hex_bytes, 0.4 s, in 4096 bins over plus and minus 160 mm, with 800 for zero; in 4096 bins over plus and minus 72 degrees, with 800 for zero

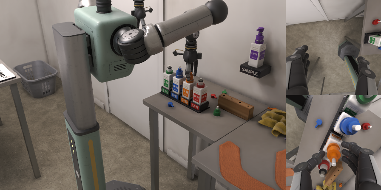R 228 700 1471, 0 100 0, 33 0 94, 44, tips 0 -32 145, 23 29 146, 0 30 147, -23 30 147. L -36 563 1848, 0 100 0, 48 0 -88, 126, tips 0 76 145, 23 -74 147, 0 -74 147, -23 -74 147. Base. Camera 1720, -2 48 88, 100 3 0

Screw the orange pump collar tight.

7EF80A8007F98002BFA50800800800800800800800800800800800800800800800800800800000800800800800800800800800800800800800800800800
